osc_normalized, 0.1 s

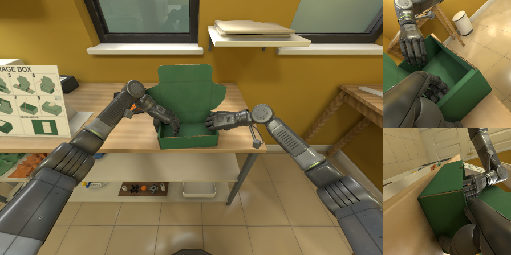R 625 -98 823, 57 27 -78, -19 96 19, 7, tips 15 38 123, 21 58 125, 4 61 124, -13 62 121, -27 63 110. L 602 110 817, -1 -4 -100, 12 99 -4, 51, tips 18 -12 125, 21 -80 125, 5 -77 125, -13 -81 122, -27 -82 110. Base. Head 0 35. Camera 158 0 1277, 72 0 -69, 0 -100 0

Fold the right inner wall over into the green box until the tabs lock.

[0.023, -0.026, 0.000, -0.008, -0.011, -0.028, 1.00, 0.000, 0.000, 0.000, 0.000, 0.000, 0.000, 0.000, 0.000, 0.000, 0.000, 0.000, 0.000, 0.000, 0.000, 0.000, 0.039, -0.024, 0.000, 0.001, 0.001, -0.036, 0.03, -0.007, -0.002, -0.001, 0.000, 0.000, 0.000, 0.000, 0.000, 0.000, 0.000, 0.000, 0.000, 0.000, 0.000, 0.000, 0.000, 0.000, 0.000, 0.000, 0.000]
